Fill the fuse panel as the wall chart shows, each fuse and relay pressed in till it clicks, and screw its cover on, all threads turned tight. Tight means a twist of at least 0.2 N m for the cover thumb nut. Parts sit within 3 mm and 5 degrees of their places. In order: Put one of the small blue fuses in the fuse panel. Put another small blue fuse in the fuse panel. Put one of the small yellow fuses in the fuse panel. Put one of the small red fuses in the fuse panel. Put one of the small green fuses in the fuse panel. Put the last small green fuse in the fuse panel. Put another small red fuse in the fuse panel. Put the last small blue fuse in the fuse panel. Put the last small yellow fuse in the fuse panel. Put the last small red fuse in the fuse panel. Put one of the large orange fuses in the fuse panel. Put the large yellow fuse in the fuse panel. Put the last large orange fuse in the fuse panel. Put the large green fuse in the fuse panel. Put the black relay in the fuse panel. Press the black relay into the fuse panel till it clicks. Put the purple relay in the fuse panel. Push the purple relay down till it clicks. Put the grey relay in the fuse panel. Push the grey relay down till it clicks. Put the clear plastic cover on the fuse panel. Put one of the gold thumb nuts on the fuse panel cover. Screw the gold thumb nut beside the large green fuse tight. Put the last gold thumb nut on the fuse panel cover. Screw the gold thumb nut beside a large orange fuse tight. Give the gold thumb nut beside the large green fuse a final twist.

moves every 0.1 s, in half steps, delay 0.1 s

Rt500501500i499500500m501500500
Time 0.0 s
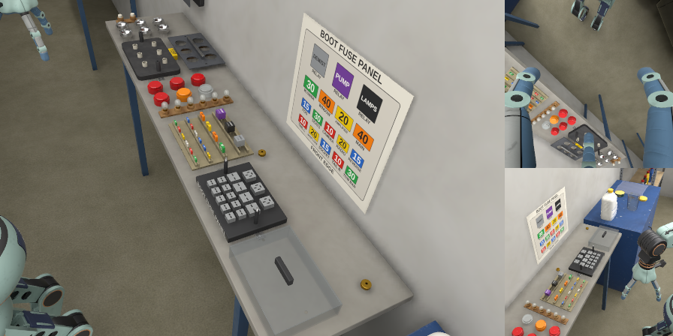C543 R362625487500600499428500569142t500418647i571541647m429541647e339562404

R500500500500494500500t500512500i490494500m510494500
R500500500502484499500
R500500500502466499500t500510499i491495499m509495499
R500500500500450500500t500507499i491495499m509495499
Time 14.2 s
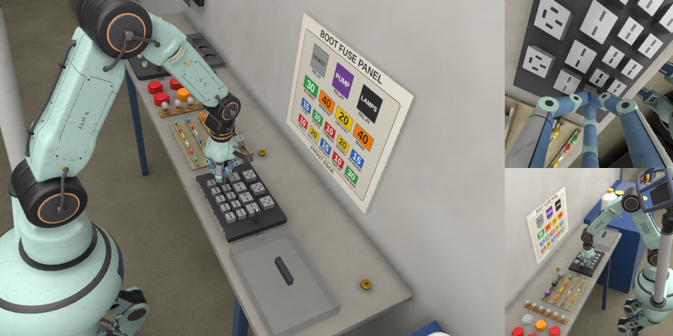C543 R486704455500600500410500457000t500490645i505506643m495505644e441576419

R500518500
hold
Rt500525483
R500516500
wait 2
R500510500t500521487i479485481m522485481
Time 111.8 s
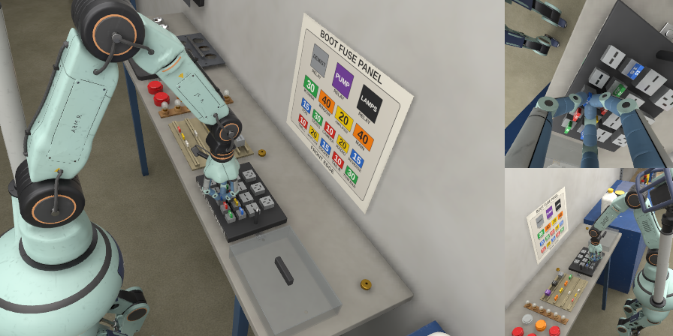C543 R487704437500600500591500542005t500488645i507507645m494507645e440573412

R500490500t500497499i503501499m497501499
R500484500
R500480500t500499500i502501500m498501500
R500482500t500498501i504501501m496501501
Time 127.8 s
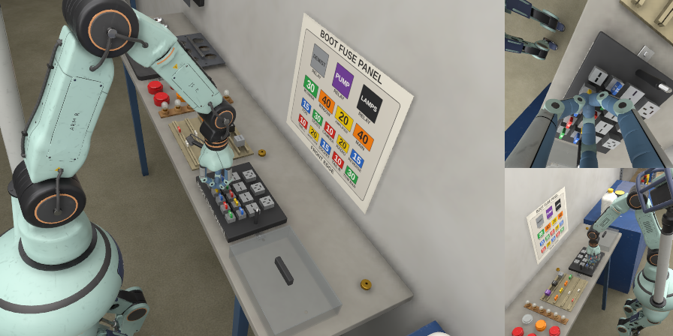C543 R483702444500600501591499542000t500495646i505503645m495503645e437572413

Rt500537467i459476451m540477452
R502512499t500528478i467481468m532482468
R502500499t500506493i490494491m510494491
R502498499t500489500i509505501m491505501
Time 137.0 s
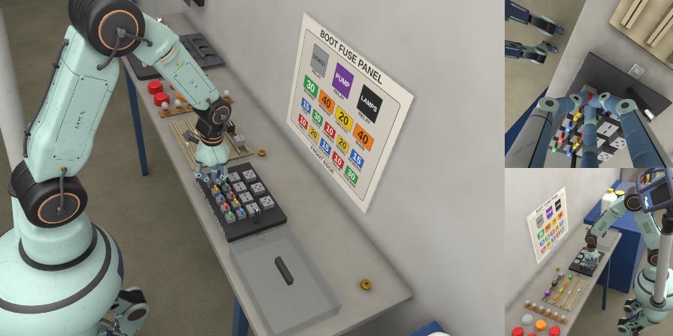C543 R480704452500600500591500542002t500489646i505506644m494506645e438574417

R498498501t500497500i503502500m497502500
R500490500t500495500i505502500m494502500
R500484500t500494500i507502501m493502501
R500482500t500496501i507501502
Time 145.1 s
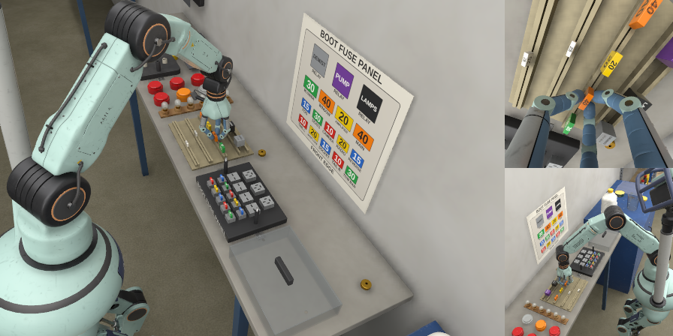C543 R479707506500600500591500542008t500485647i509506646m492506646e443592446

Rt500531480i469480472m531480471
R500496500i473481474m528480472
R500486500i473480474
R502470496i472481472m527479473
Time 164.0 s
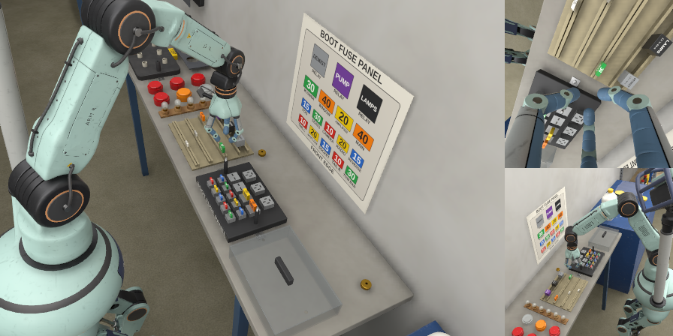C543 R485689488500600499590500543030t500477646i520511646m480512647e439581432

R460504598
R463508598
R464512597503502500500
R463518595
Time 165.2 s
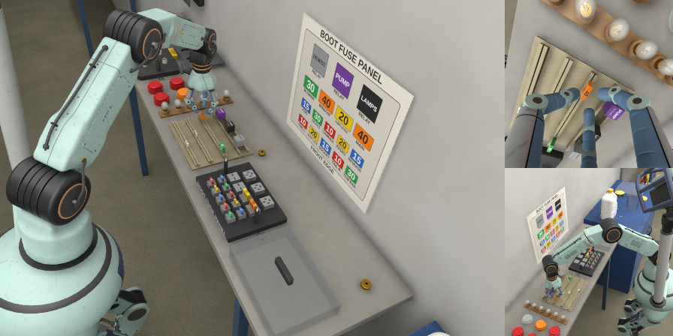C543 R466701533500600500591500542030t500477646i520511646m480512647e437602460

R502502499
hold
hold
R500508500
R502516499
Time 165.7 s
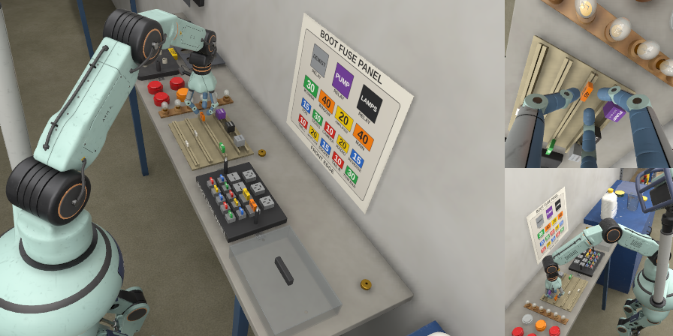C543 R467701533500600500591500542030t500477646i520511646m480512647e437603460

R502520499
R500520500
R500518500
R500512500
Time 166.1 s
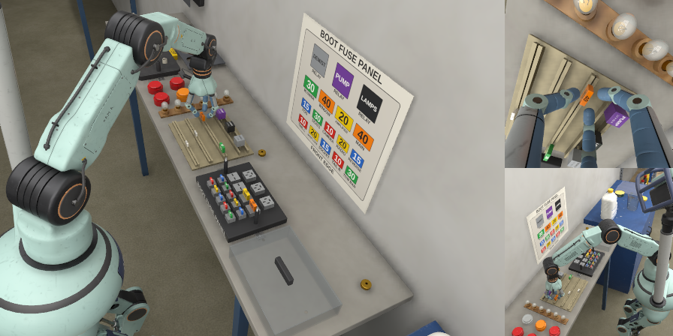C543 R467705533500600500591500542030t500477646i520511646m480512647e438604461

R500506500
hold
R500502500
hold
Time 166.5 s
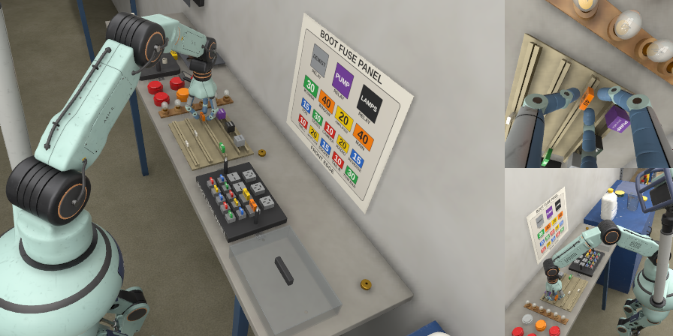C543 R467707533500600500591500542030t500477646i520511646m480512647e438605461

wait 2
Rt500504500i496498500m504497500
hold
Ri496498500m505497500
Rt500504501i496498501m505497500
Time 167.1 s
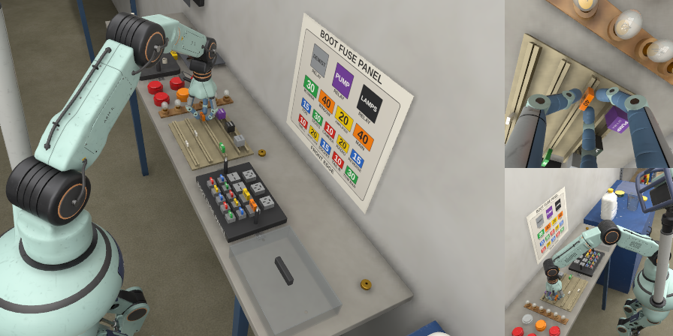C543 R467707533500600500591500542022t500480646i516510646m484509647e438605461

Ri496498501m505497500
Rt500504500i496497500m505497500
Rt500506500i494496500m505497500
Rt500504500m505497500
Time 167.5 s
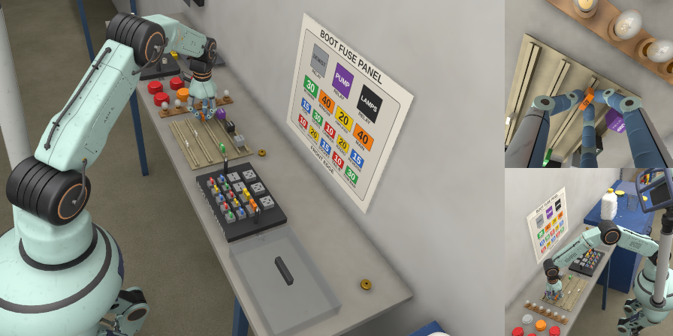C543 R467707533500600500591500542013t500484647i512507647m489507647e438605461

Rt500500499i494496499m500500499
Ri493495499
Rt500504498i497497498m503497498
Rt500516493i486491490m517490490
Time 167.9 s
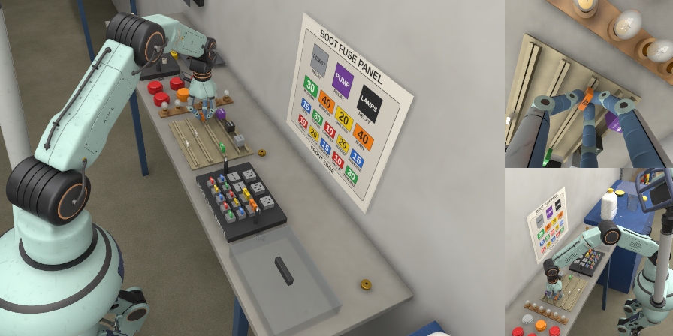C543 R467707533500600500591500542009t500483647i507505648m490506647e438605461

Rt500526486i475484478m528483479
Rt500531480i469479470m532480471
R500494500m530480472
R500486500i469480470m530480471
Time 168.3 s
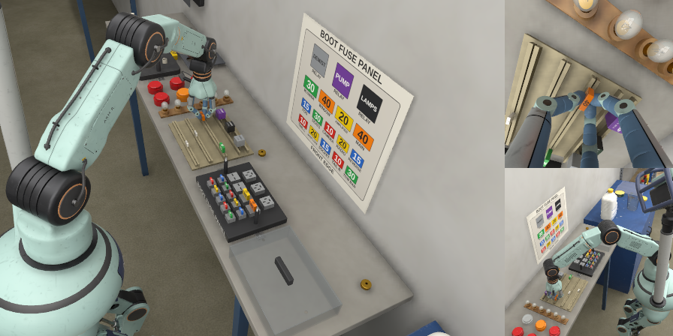C543 R467706533500600500591500542003t500487646i505505646m495505645e438605461

R502472496t500529481i469480469
R503452492
R509438474
R519430449
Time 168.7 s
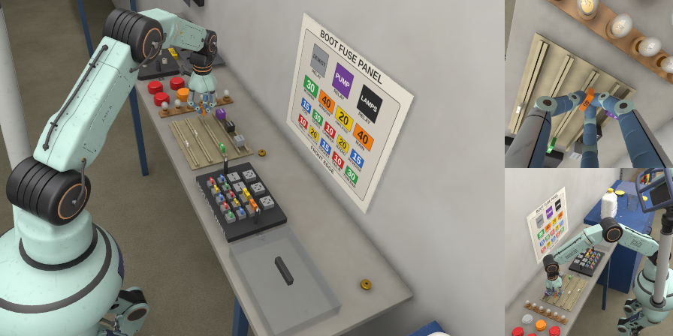C543 R468697530500600500590499543003t500487646i505505646m495505645e437599457

R528434426
R535444412
R538458404
R539470401
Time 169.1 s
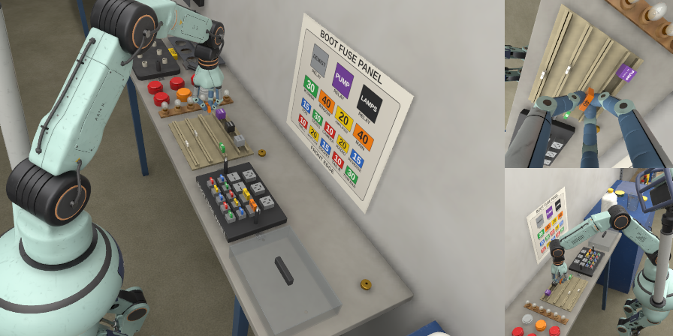C543 R475685512500600501591499543003t500487646i505505646m495505645e437586443

R539480398
R540488397
R540494397
R541500394
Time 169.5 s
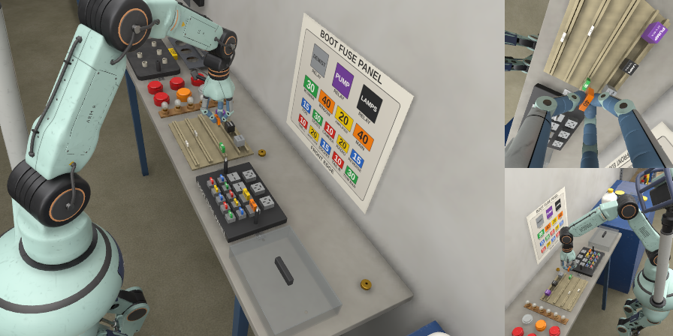C543 R484682490500600501591499542003t500487646i505505646m495505645e437578429

R539508395
R540514397497500500500
R539520398
R539526398
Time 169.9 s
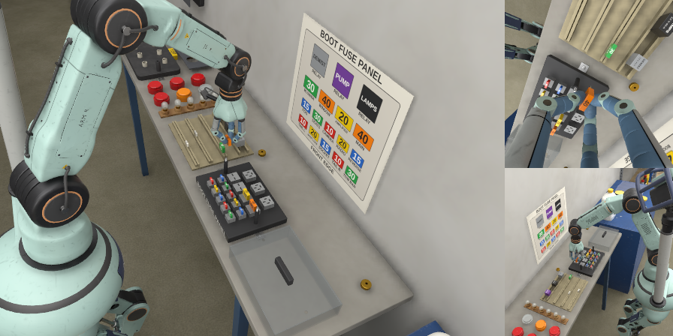C543 R493685468500600501590500543003t500487646i505505646m495505645e438575419

R537536408
R531546420
R523552441
R512546468
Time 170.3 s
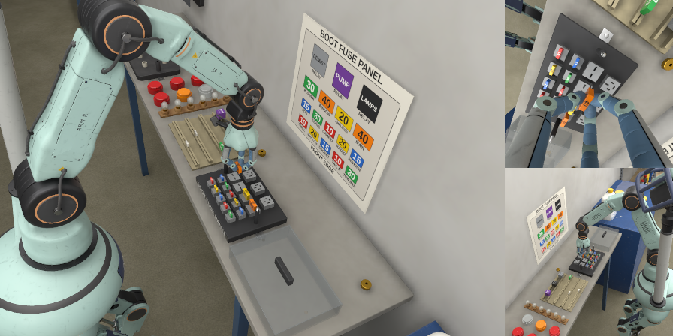C543 R500694451500600501591500542003t500487646i505505646m495505645e443576416

R504536489
R500522497
R500510500
hold
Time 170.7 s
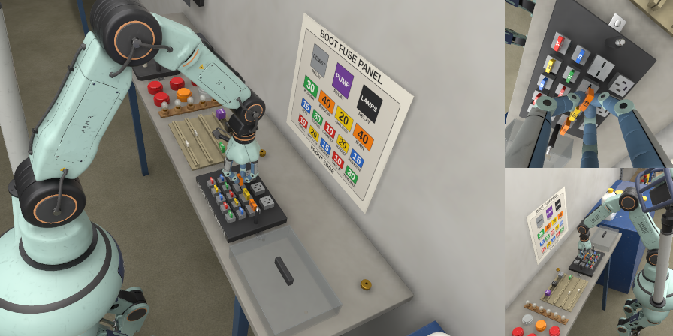C543 R500699449500600500591500542003t500487646i505505646m495505645e446578416

hold
R501502502t500532478i466478464m533478466
R501504502t500534475i464477459m535477461
R501506502t500535474i463477458m536477460
R500506500
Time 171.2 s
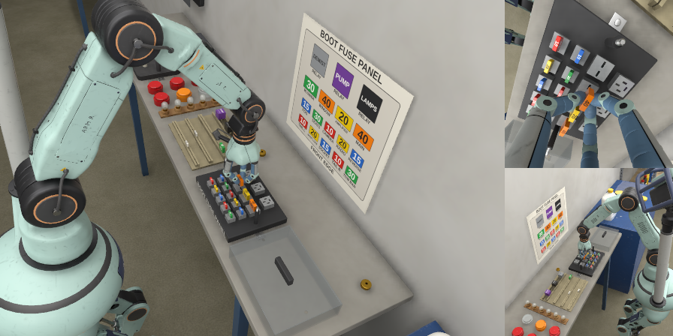C543 R501700449500600500591500542002t500487646i505505646m496506645e446578417

R500506500
R500506500
R500506500
R500508500t500534475
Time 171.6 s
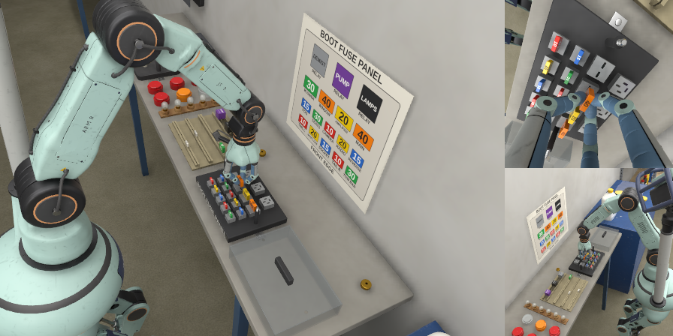C543 R500701449500600500591500542002t500488646i505506646m496506645e446578417

hold
hold
R500506500
R500502500
R500498500
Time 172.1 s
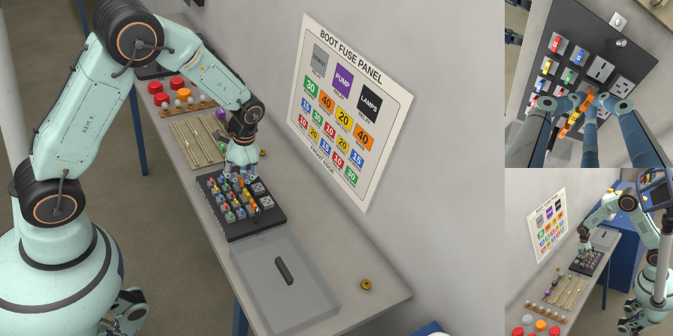C543 R500701449500600500591500542002t500488646i505506646m496506645e446578417

R500494500
R500494500
R500496500
R500496500500502500500
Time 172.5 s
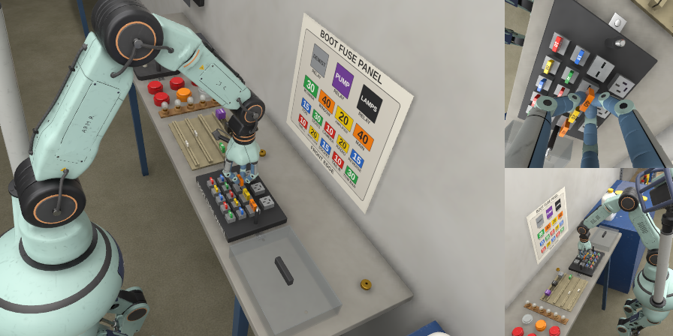C543 R500700449500600500591500542002t500488646i505506646m496506645e446578417

hold
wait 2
R500502500
hold
R500504500
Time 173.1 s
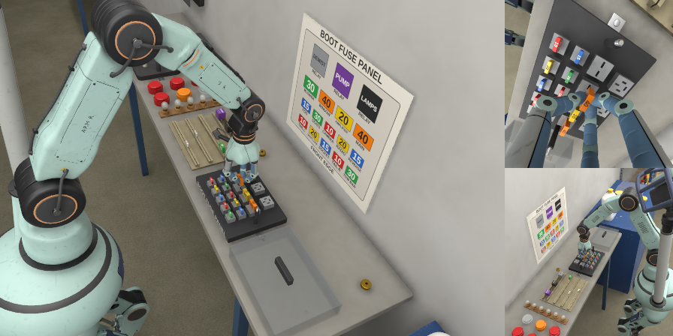C543 R500700449500600500591500542002t500488646i505506646m496506645e446578417

R500504500
R500506500
R500506500
R500506500
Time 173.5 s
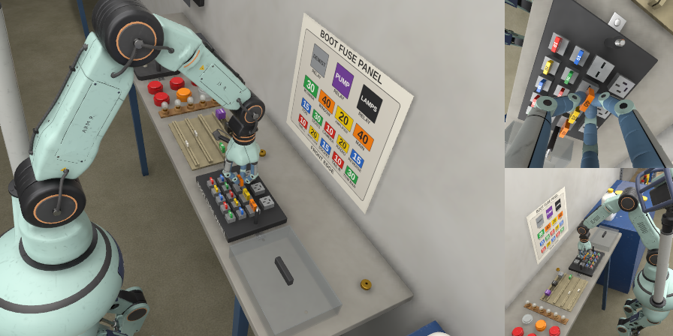C543 R500701449500600500591500542002t500488646i505506646m496506645e446578417

R500506500
hold
hold
hold
R500506500
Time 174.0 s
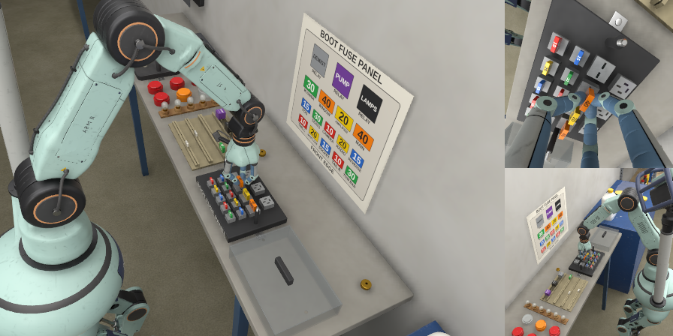C543 R500701449500600500591500542002t500488646i505506646m496506645e447578417

R500510500
R500516500
R500518500
R498522501
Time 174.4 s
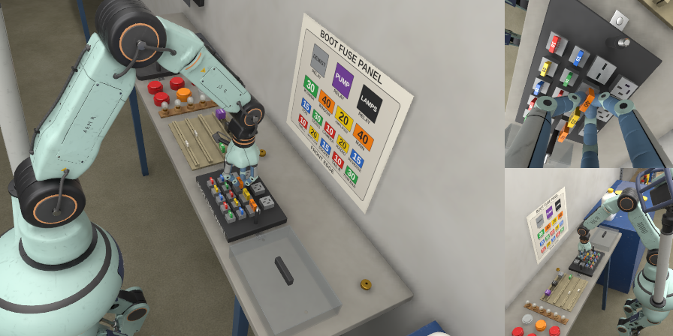C543 R500703449500600500591500542002t500488646i505506646m496506645e447579418

R498526501
R500524500
hold
R500522503
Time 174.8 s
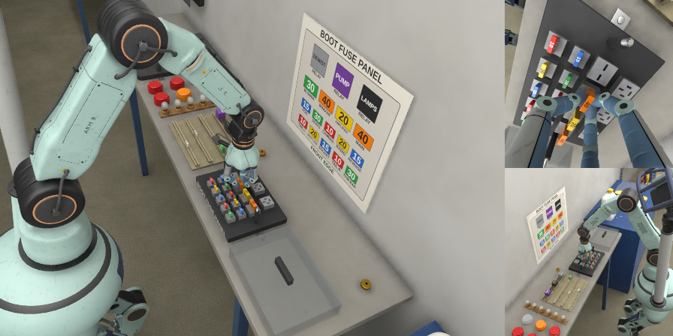C543 R500704449500600500591500542002t500488645i505506645m496506645e448579418

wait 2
R500516503
R500510503
R500504503
R498498501
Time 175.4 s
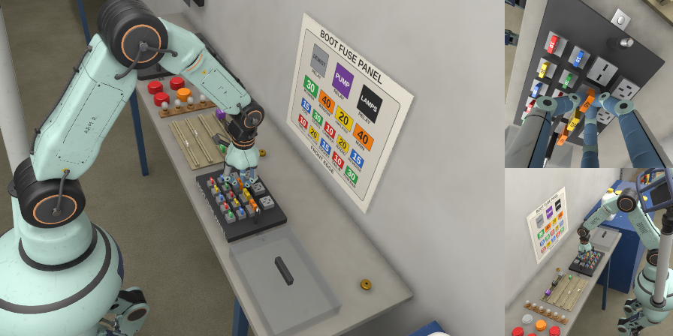C543 R500704449500600500591500542002t500488645i505506646m496506645e448579418

R498496501
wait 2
R500498503t500519489i478485482m521486483
R500500503t500499500i499500500m501500500
Rt500498500i502501500m499501500
R498496501t500497500i503502500m497502500
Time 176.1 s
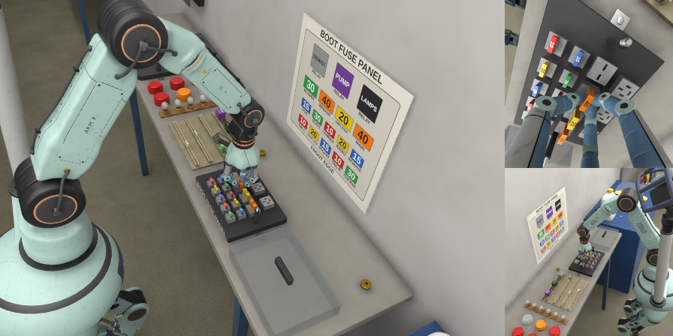C543 R500703449500600500591500542007t500485646i507507647m494508646e448579418

R500490500t500490500i511505499m489505500
R498482501t500488500i511504500m488504501
R497466508t500493500i510503500m489503501
R494452521t500500501
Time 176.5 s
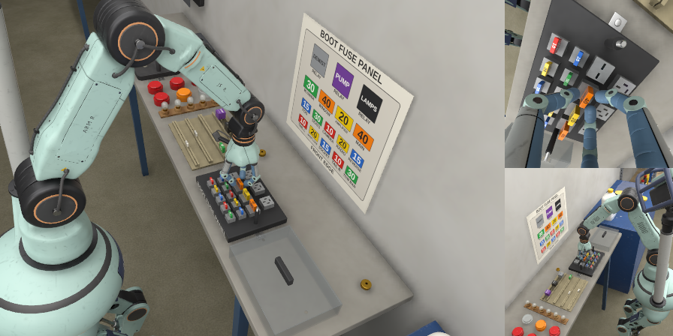C543 R500699450500600500591500542029t500474646i517511646m483511646e445578417

R485448550
R474454578
R469470596m499500500
R468486601
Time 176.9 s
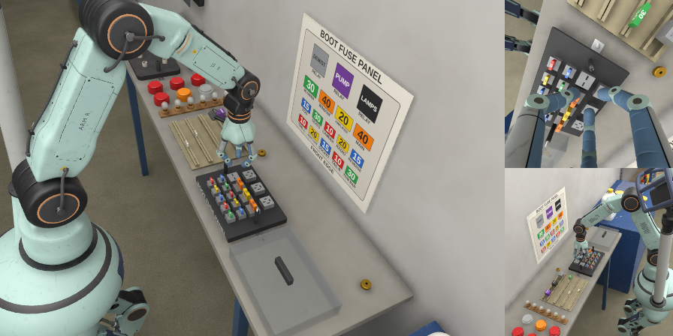C543 R495690465500600500591500542030t500477647i520512646m480512646e441576420

R470502603
R470516600
R472530590
R478540572503498500500
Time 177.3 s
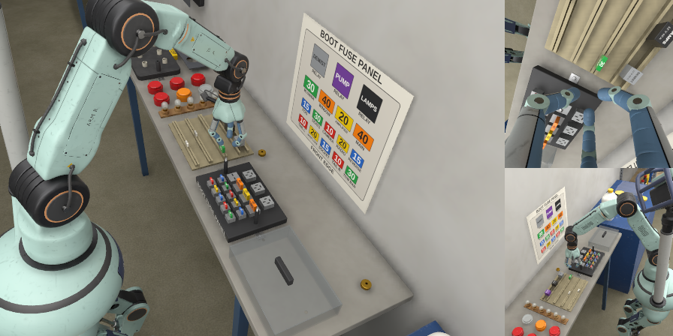C543 R488693486500600499591500542031t500477647i520512646m480512646e442581431

R485542547
R491538523
R497526508
R500516500
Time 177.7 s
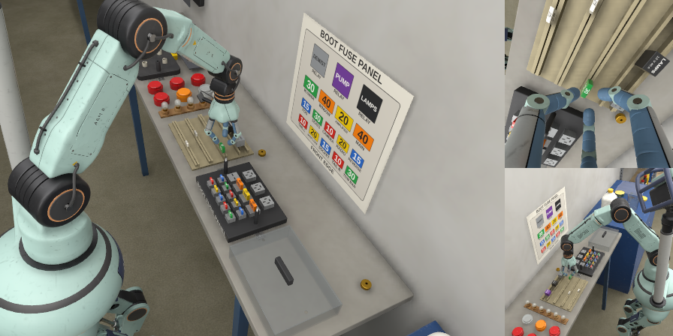C543 R486700492500600500591500542031t500477647i520512646m480512646e444586437

hold
R500502500
R500500500
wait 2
R500508500
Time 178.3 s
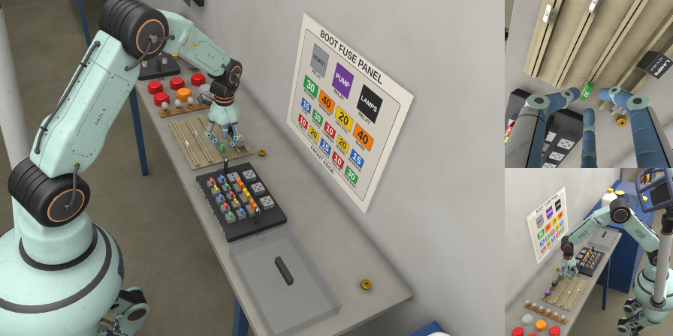C543 R486701492500600500591500542031t500477647i520512646m480512646e444586437

R500516500
R500520500
R500522500
R500518500
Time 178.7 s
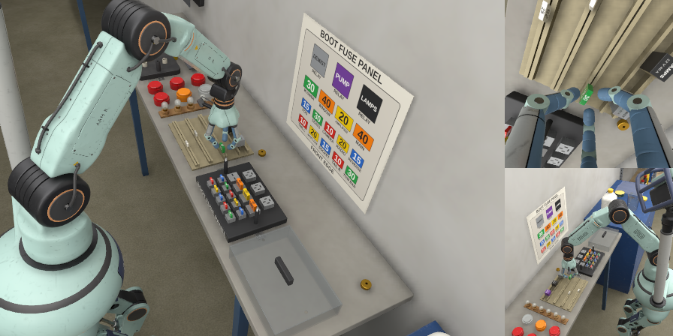C543 R486705492500600500591500542031t500477647i520512646m480512646e445588438

R500510500
R500506500
hold
hold
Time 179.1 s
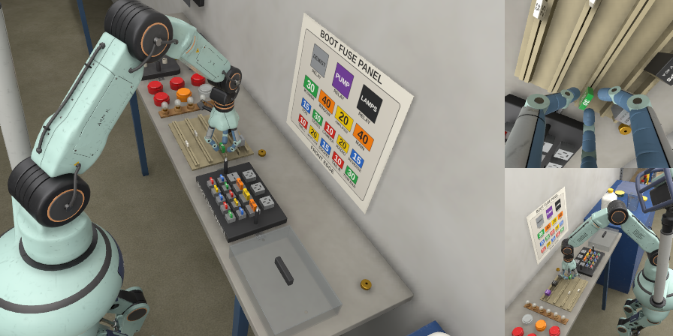C543 R486707492500600500591500542031t500477647i520512646m480512646e445589439

hold
Rt500506499i497498500m504497500
hold
Rt500506500i497498500m504498500
Rt500504500i497498500m504498500
Rt500504500i497498500m504498500
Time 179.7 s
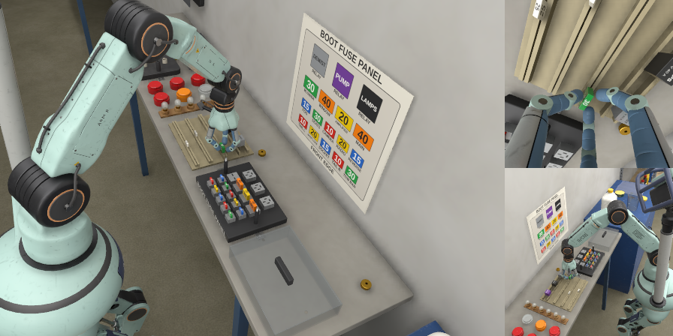C543 R486707492500600500591500542021t500483647i517510646m484509647e445589439

Rt500505500i496498500m504497500
Rt500501500i496498500m504497500
Rt500499500i496497500m500500499
Ri496497500m499500499
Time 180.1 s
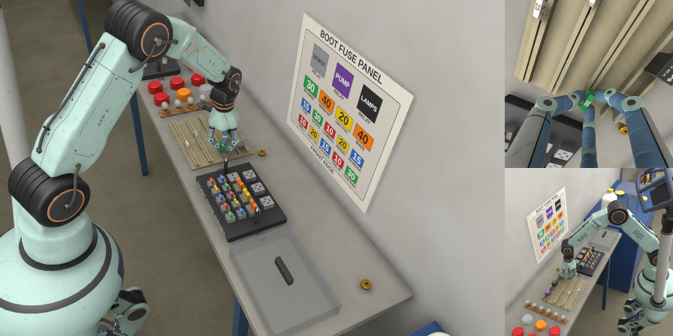C543 R486707492500600500591500542015t500485647i513508647m487508647e445588439

Ri496497500
Rt500507497i494496497m507496497
Rt500519491i482489487m521488488
Rt500527483i472483475m530482476
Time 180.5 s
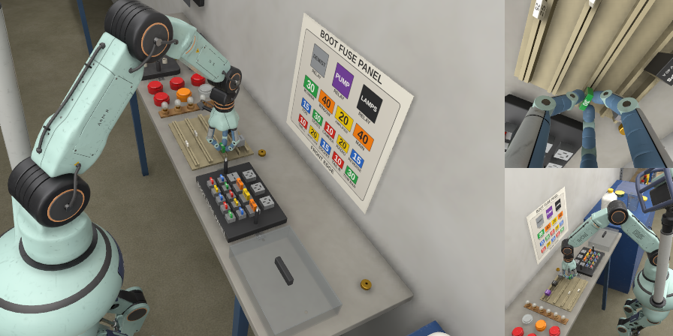C543 R486707492500600500591500542010t500485647i509506646m489507645e445589439

Rt500529480i473481474m527482476
R500496500t500529480i475481476m524482478
R500490500
R500476500t500527482i475480476m523481479
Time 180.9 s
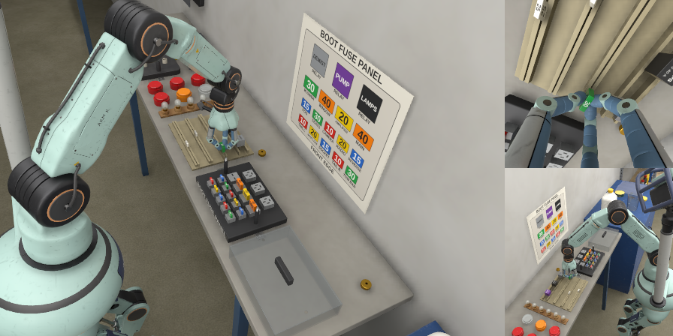C543 R486706492500600500591500542003t500487646i505506644m495506643e445588439

R502458499
R502440490i476479477m526482476
R506424476
R512416458
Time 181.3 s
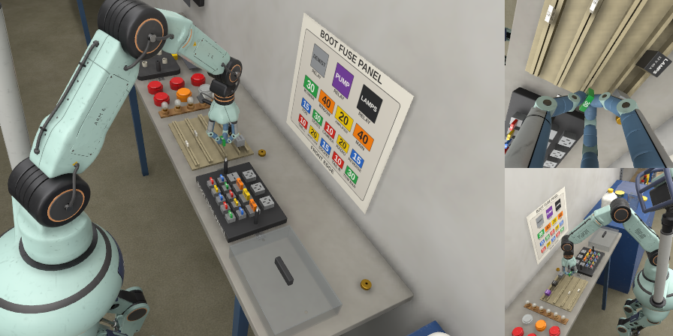C543 R486696491500600501591500542003t500487646i505506644m495506643e441582433

R516426442
R521446424
R525472410
R527500408t500528481i477478476
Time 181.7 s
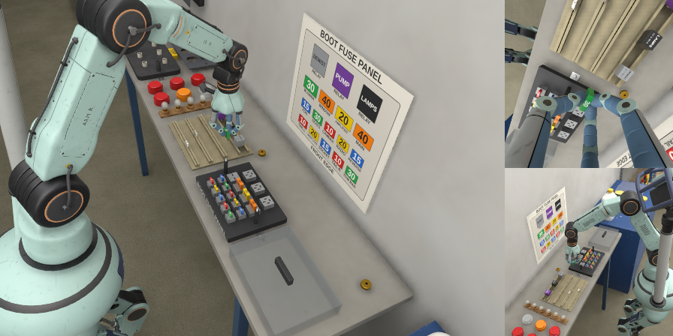C543 R491682474500600501591499543003t500487646i505506644m495506643e437575421

R523526417
R518548435497500500500
R513564457
R507564478
